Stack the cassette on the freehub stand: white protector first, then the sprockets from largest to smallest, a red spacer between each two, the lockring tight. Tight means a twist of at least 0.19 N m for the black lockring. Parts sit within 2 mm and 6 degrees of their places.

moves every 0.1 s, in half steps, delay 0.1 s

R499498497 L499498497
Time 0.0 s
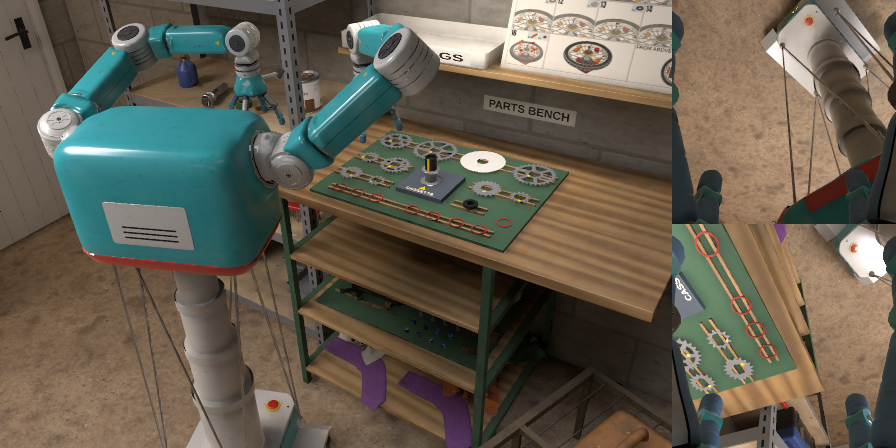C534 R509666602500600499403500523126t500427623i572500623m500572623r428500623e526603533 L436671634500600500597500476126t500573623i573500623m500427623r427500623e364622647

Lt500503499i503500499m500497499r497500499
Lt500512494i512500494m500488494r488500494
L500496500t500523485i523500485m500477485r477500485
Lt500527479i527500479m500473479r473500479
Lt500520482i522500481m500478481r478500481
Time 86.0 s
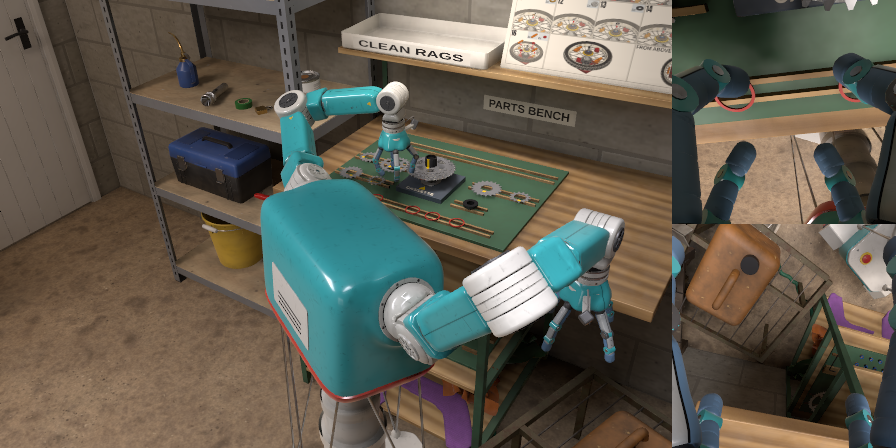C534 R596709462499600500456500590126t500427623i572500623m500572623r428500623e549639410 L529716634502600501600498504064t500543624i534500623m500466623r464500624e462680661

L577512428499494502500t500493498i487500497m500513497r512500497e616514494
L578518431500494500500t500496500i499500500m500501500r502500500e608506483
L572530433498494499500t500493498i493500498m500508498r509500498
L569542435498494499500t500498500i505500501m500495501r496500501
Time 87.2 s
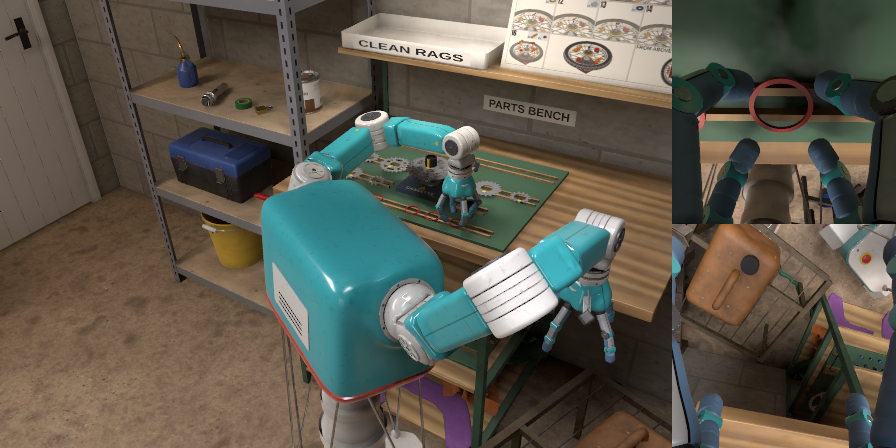C534 R596709462499600500456500590126t500427623i572500623m500572623r428500623e549640410 L564733601500600501599500516050t500532623i532500623m500468623r468500623e513692650

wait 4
L498496499
hold
hold
hold
L498508499
L498518499
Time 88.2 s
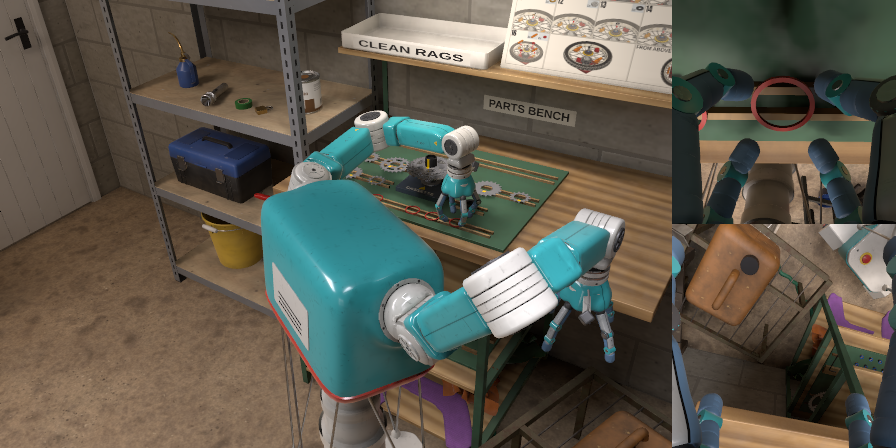C534 R596709462499600500456500590126t500427623i572500623m500572623r428500623e549640410 L564733601501600501599499516050t500532623i532500623m500468623r468500623e513692650

L498524499
L499520497
L499510497
L498502499
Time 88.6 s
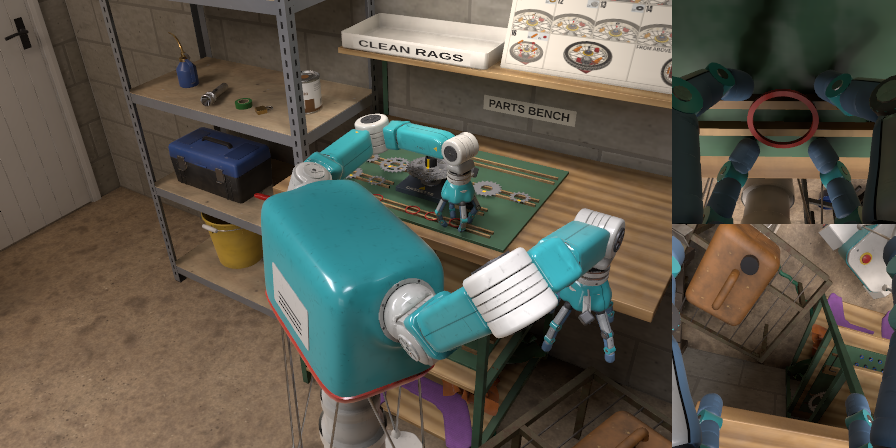C534 R596709462499600500456500590126t500427623i572500623m500572623r428500623e549640410 L564738601500600501599499516050t500532623i532500623m500468623r469500623e512695651

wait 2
L500496500t500495500i495500500m500505500r505500500
L500494500
L498494499t500495500i495500500m500505500
L498494499t500495500i495500500m500505500r505500500
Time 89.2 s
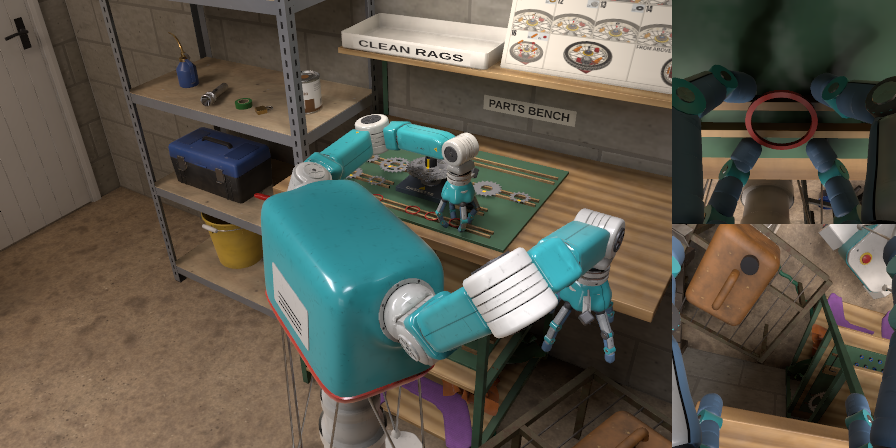C534 R596709462499600500456500590126t500427623i572500623m500572623r428500623e549640410 L564738601500600501599500516044t500528623i529500623m500471623r472500623e512695650

Lt500499500i499500500m500505500r505500500
L498494499m500503500r502500500
L499482502t500497499i496500499m500503499r502500499
L498468508500502500500m500502499
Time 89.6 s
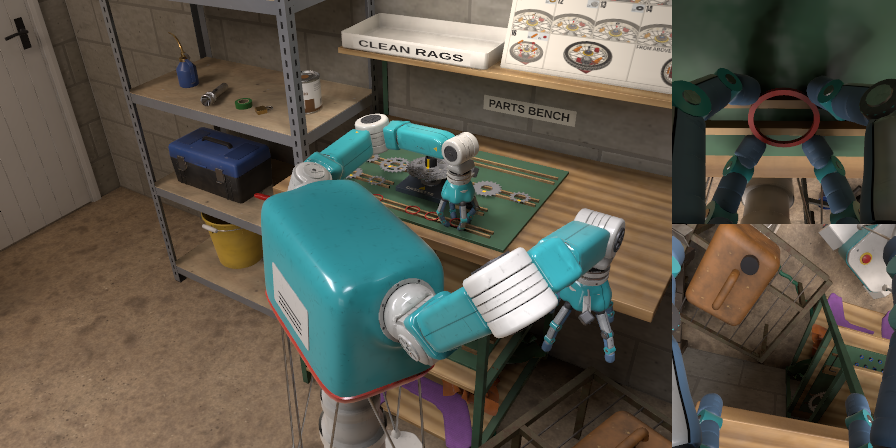C534 R596709462499600500456500590126t500427623i572500623m500572623r428500623e549640410 L564737601500600501599499516039t500527624i527500624m500475624r475500624e512695650

L492458530500512500500
L487454554500524500500i497500499
L485452568498530499500
L483454576499534502500m500503499e447460523
